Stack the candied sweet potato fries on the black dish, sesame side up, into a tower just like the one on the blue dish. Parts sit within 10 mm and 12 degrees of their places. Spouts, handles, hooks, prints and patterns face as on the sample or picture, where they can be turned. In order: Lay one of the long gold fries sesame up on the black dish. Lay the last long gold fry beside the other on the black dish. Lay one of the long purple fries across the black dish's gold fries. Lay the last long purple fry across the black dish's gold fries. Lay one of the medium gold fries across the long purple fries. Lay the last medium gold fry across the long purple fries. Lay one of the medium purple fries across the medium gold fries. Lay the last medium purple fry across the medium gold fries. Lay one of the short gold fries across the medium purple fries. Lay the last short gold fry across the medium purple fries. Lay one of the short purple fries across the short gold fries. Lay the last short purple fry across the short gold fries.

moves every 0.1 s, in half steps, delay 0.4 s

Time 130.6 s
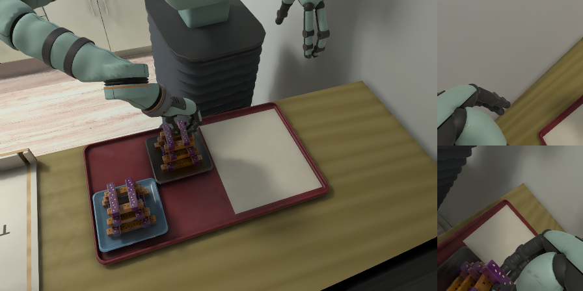C554 R487639366500600500594500534010t513527604i517549605m504549605e403579388 L536579370500600500458500591080t513510603i518411604m503411605e587541437

hold
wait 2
Rt500504499i500498499m500498499
R501498503t500501500i500499500m500499500
Rt500499500i500501500m500501500
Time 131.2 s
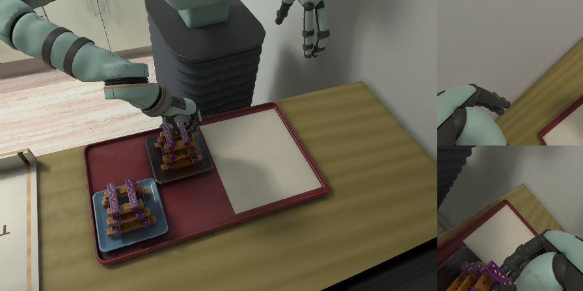C554 R487639366500600500594500534010t512526605i518549605m503549605e403579388 L536579370500600500458500591080t513510603i518411604m503411605e587541437

Rt500499500i500501500
Rt500498500i500502500m500502500
R501496503t500498500i500503500m500503500
R501486503t500495500i500507500m500507500
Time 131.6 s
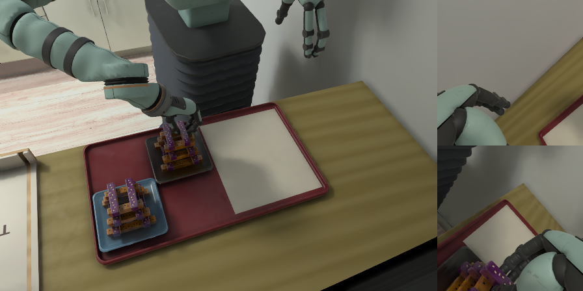C554 R487639366500600500594500534011t512526605i518549606m503549606e403579388 L536579370500600500458500591080t513510603i518411604m503411605e587541437

R501472503t501498500
R501454503i500504500m500504500
R502442504500498500500i500501500m500501500
R502460504
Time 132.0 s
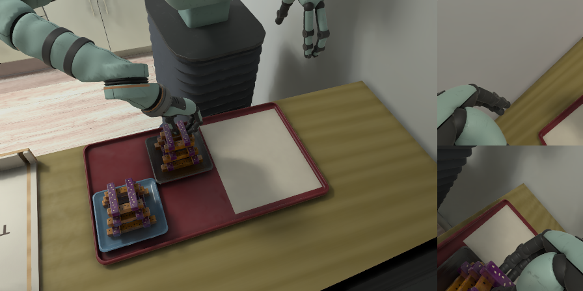C554 R487638366500600500594500534018t511523605i518553606m503553606e403578388 L536579370500600500458500591080t513510603i518411604m503411605e587541437

R501486503
hold
R501496503
R498494499t500499500i500501500m500501500
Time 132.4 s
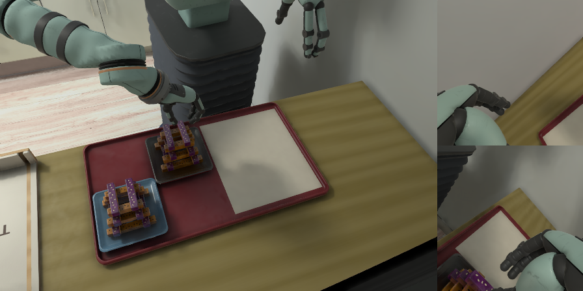C554 R487629366500600500594500535022t512522605i518557606m503557606e402574389 L536579370500600500458500591080t513510603i518411604m503411605e587541437

R485480482t500493500i500507500m500507500
R471466462t500488500i500513500m500513500
R465460452t500485500i500514500m500514500
R465460449
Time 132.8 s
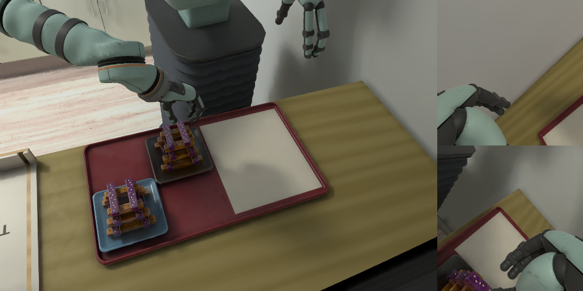C554 R486628365500600500594500535023t512521605i518557606m503558606e402574389 L536579370500600500458500591080t513510603i518411604m503411605e587541437

R464460451
R468462456
R481476473
hold
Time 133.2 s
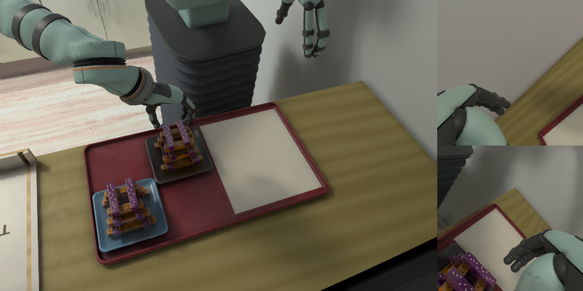C554 R479621355500600500594500535050t512508605i518571606m503571606e402572390 L536579370500600500458500591080t513510603i518411604m503411605e587541437

R501496503
hold
hold
hold
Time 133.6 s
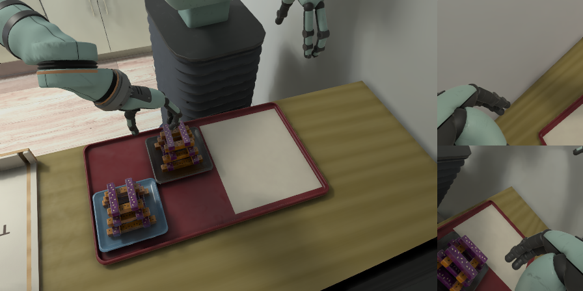C554 R475617348500600500594500535054t512505605i518572606m503573606e402571389 L536579370500600500458500591080t513510603i518411604m503411605e587541437

hold
hold
hold
hold
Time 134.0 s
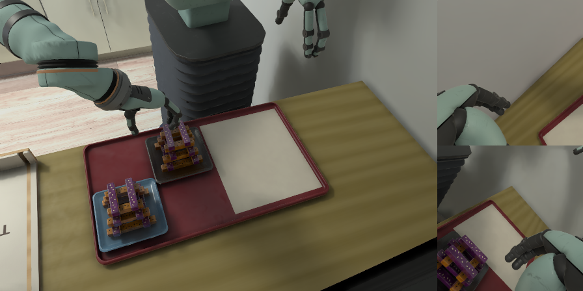C554 R475617348500600500594500535054t512505605i518572606m503573606e402571389 L536579370500600500458500591080t513510603i518411604m503411605e587541437

hold
hold
hold
hold
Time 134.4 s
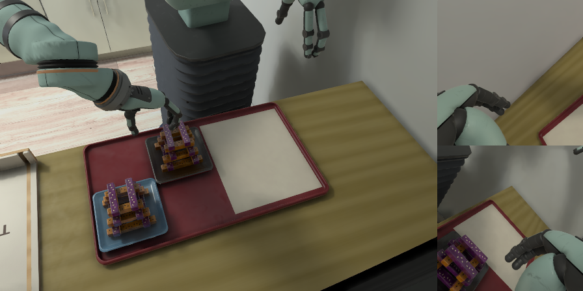C554 R475617348500600500594500535054t512505605i518572606m503573606e402571389 L536579370500600500458500591080t513510603i518411604m503411605e587541437

done
